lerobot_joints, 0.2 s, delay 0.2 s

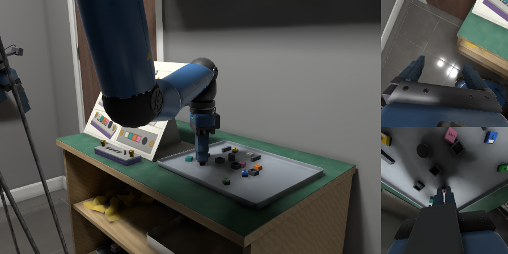R joints 4 9 91 0 -100 57, 488 -242 29, -1 0 -100, -87 -49 1, 9. L joints 20 -8 127 0 -91 150, 445 350 148, 44 16 -88, -12 -96 -24, 94. Torso joints 705. Camera -311 -495 329, 91 32 -25, 33 -94 0
{"right_j1.pos": 3.7, "right_j2.pos": 8.5, "right_j3.pos": 91.0, "right_j4.pos": -0.2, "right_j5.pos": -99.8, "right_j6.pos": 56.7, "right_grip.pos": 10, "left_j1.pos": 20.2, "left_j2.pos": -7.8, "left_j3.pos": 126.6, "left_j4.pos": 0.1, "left_j5.pos": -90.7, "left_j6.pos": 149.8, "left_grip.pos": 100, "t1.pos": 705.1}

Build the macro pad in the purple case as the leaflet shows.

{"right_j1.pos": 3.7, "right_j2.pos": 8.6, "right_j3.pos": 91.6, "right_j4.pos": -0.2, "right_j5.pos": -100.4, "right_j6.pos": 56.7, "right_grip.pos": 0, "left_j1.pos": 20.2, "left_j2.pos": -7.8, "left_j3.pos": 126.6, "left_j4.pos": 0.1, "left_j5.pos": -90.7, "left_j6.pos": 149.8, "left_grip.pos": 100, "t1.pos": 705.1}
